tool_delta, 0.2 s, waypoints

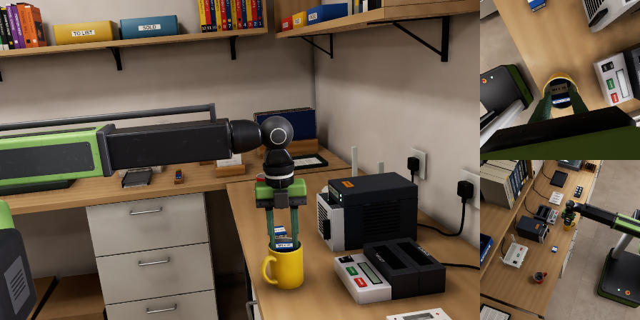R 63 435 862, 1 100 0, 100 -1 -6, 39. Camera 539, -2 26 97, 100 9 0

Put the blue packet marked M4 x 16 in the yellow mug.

R500501514500500500497
